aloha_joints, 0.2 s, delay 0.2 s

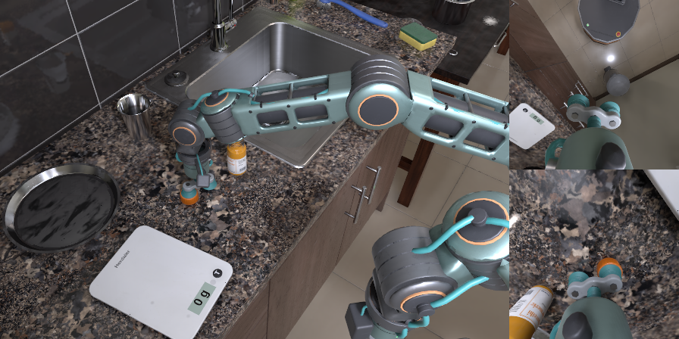R joints 113 17 -4 46 6 -65 46, 699 -447 926, 0 0 -100, 93 37 1, 40. L joints 145 -3 53 90 49 -55 6, 488 -10 1097, 0 0 -100, 0 100 0, 40. Torso joints 625. Camera 682 198 1699, -10 -66 -75, -99 15 0
[2.531, -0.053, 0.930, 1.577, 0.849, -0.954, 0.100, 1.00, 1.966, 0.294, -0.066, 0.809, 0.109, -1.135, 0.798, 1.00, 0.625]

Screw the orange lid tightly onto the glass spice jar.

[2.531, -0.053, 0.930, 1.577, 0.849, -0.955, 0.100, 1.00, 1.963, 0.294, -0.065, 0.806, 0.108, -1.134, 0.798, 0.00, 0.625]
